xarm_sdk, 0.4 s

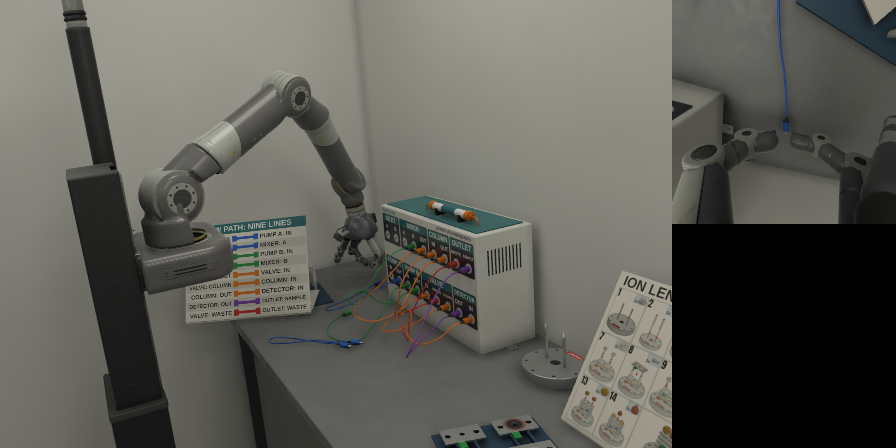R 652 266 77, 16 3 -99, -25 97 -1, 13, tips 0 -19 158, 30 125 157, 0 17 160, -30 125 157. Base. Camera -117 -1414 689, 36 90 -25, 91 -39 -11
arm.set_servo_cartesian([652.4, 266.2, 77.4, -179.2, 9.5, -165.6])
arm.set_gripper_position(72)
arm.move_thumb(0.0, -19.2, 157.9)
arm.move_index(30.3, 124.9, 156.8)
arm.move_middle(0.0, 17.0, 160.0)
arm.move_ring(-30.3, 124.6, 157.1)
base.move(0.0, 0.0, 0.0)

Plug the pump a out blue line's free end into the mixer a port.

arm.set_servo_cartesian([672.1, 278.8, 50.9, -184.0, 9.9, -164.8])
arm.set_gripper_position(74)
arm.move_thumb(0.0, -19.1, 158.0)
arm.move_index(30.3, 124.8, 156.9)
arm.move_middle(0.0, 17.3, 160.1)
arm.move_ring(-30.3, 123.8, 157.3)
base.move(0.1, 0.0, 0.0)
